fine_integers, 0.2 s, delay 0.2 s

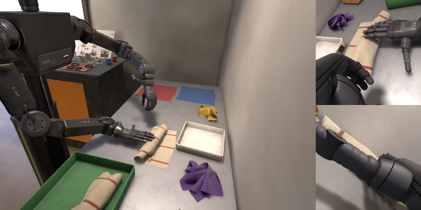R 516 -6 792, 58 0 -81, 81 0 58, 81, tips 102 1 27, 22 121 81, 4 129 85, -15 122 82, -32 103 72. L 478 163 912, -26 0 -97, -69 70 19, 33, tips 13 -16 104, 18 -62 105, 3 -62 105, -11 -62 102, -23 -64 91. Base. Camera 755 -643 1383, -22 85 -48, 97 26 3
51606,-632,79204,18654,18668,6010,8060,10242,94,2653,2233,12062,8087,383,12926,8523,-1506,12195,8152,-3209,10336,7170,47817,16287,91223,11226,-26688,-1522,3274,1287,-1647,10402,1767,-6179,10482,297,-6183,10538,-1053,-6232,10242,-2317,-6405,9139,0,0,0

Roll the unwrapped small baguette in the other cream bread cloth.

52343,-626,78887,18713,18744,5913,8060,10204,28,2636,2229,11675,8468,388,12817,8663,-1482,12019,8353,-3286,10261,7255,47859,16296,91200,11224,-26685,-1530,3273,1287,-1657,10403,1765,-6184,10480,300,-6190,10534,-1001,-6193,10193,-2310,-6411,9135,-1,-11,1
